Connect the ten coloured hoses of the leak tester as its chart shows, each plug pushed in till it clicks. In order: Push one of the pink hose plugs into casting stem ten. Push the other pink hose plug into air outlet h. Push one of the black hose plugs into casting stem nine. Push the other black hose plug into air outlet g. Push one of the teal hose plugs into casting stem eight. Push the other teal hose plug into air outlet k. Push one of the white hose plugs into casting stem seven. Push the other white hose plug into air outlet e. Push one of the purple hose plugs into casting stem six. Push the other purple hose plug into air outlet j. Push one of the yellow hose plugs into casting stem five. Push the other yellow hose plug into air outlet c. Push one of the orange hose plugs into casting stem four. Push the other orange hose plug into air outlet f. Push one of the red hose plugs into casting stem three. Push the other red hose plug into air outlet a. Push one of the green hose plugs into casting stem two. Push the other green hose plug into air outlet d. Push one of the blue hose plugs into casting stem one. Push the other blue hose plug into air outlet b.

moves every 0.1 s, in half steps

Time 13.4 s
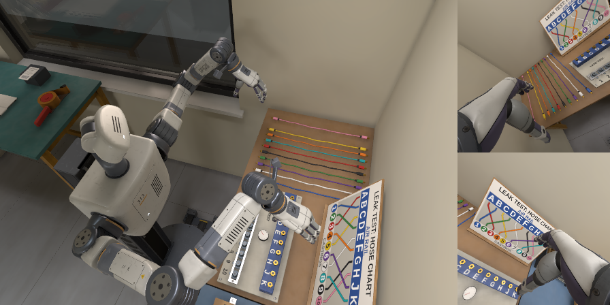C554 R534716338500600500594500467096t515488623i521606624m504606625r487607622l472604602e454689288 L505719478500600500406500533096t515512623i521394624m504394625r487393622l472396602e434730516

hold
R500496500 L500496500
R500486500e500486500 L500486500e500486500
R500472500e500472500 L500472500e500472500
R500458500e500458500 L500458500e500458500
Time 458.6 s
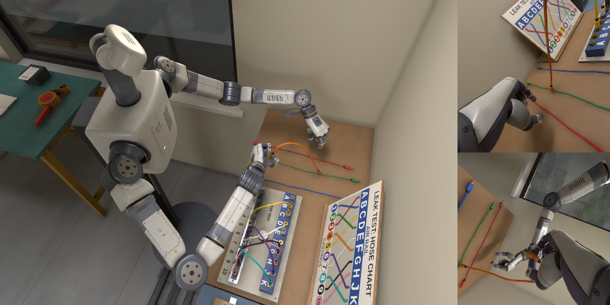C554 R527736416580539546449503586002t519534606i519557607m506546562r490544556l477542551e456722308 L579779454509599485443517580016t515475624i515431625m507456574r490460566l479461560e485736499

L526538422491484486500
L513550437495490490500
L503556452497494495500
Rt504510495i494490494 L496554462
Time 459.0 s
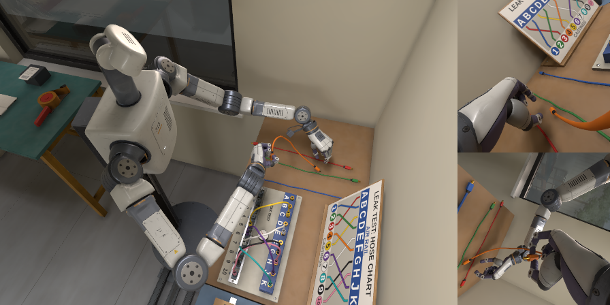C554 R527736416580539546449503586000t515535605i527555606m506546562r490544556l477542551e456722308 L583786442516597482438524575016t515475624i515431625m507456574r490460566l479461560e484740490

L490544469
Rt506510496 L487532470
L487522475
Ri498488492 L489516479
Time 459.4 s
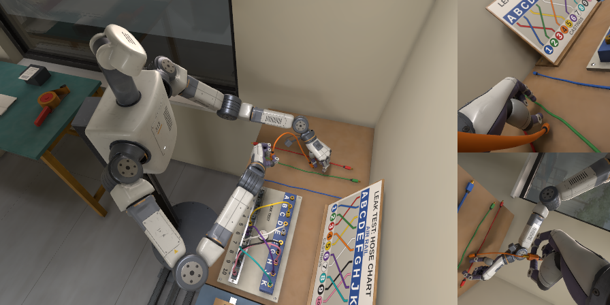C554 R527736416580539546449503586001t516535606i524557608m506546562r490544556l477542551e456722308 L581794435517597482438525574016t515475624i515431625m507456574r490460566l479461560e483742486

L494508489
hold
Rt503512494i502489494
hold
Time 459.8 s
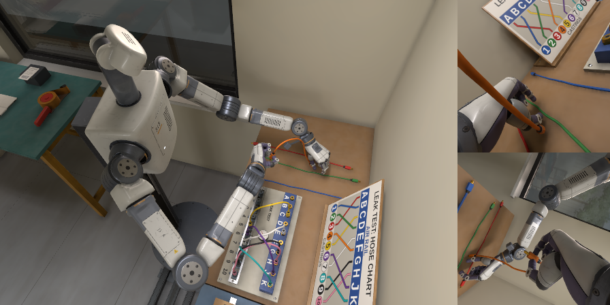C554 R527736416580539546449503586002t519534606i518557607m506546562r490544556l477542551e456722308 L580795433517597482438525574016t515475624i515431625m507456574r490460566l479461560e482742485

hold
hold
hold
hold
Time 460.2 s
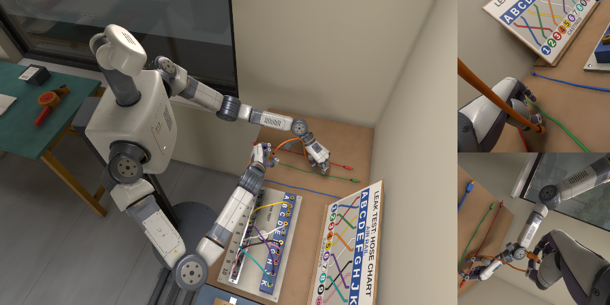C554 R527736416580539546449503586002t520534606i519557607m506546562r490544556l477542551e456722308 L580795433517597482438525574016t515475624i515431625m507456574r490460566l479461560e482742485

hold
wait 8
L511478509
L524452521
Rt500512494 L545426537
